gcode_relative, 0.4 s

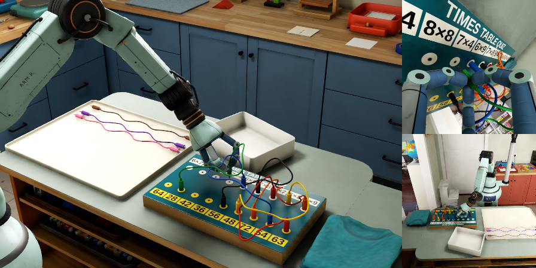R 475 -350 881, 4 -66 -75, 2 -75 66, 10, tips 0 -11 130, 12 6 131, -12 6 131. Base. Camera -552 -984 1669, 71 50 -49, 57 -82 -2

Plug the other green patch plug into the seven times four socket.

G91 G1 X0.2 Y-0.5 Z0.2 A0.0 B0.0 C0.0 S0.0
M100 (thumb) 0.0 -2.2 2.1
M100 (index) 3.8 1.9 3.5
M100 (middle) -3.4 1.5 3.5
